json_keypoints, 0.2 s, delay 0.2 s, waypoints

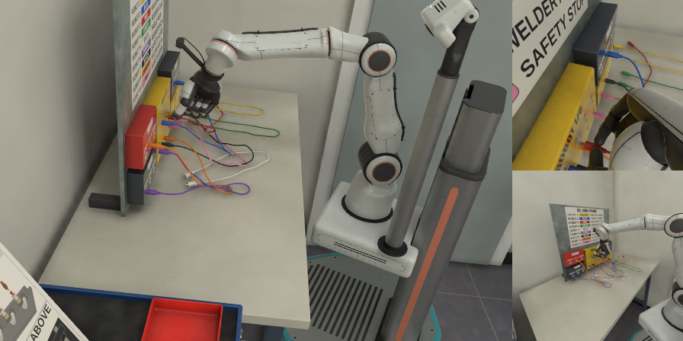R 649 252 142, 29 50 -81, 33 -85 -41, 0, tips 25 52 154, 26 80 157, 9 64 88, -14 61 79, -31 59 72. Base. Camera -102 1474 918, 30 -78 -55, -90 -42 11
{"arm": {"points": [613.8, 191.3, 239.3, 645.3, 260.0, 145.6, 652.0, 243.0, 137.5], "thumb": [25.4, 51.6, 154.3], "index": [25.8, 79.6, 157.2], "middle": [9.4, 63.8, 88.3], "ring": [-14.1, 61.4, 79.2], "little": [-31.4, 59.2, 72.0]}, "base": [0.0, 0.0, 0.000]}

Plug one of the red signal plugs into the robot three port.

{"arm": {"points": [618.5, 193.2, 239.5, 650.3, 262.1, 145.9, 657.0, 245.1, 137.8], "thumb": [26.6, 58.0, 151.3], "index": [26.9, 73.0, 154.3], "middle": [9.4, 63.9, 89.1], "ring": [-14.3, 61.7, 78.7], "little": [-30.3, 59.1, 72.5]}, "base": [0.2, 1.0, 0.000]}
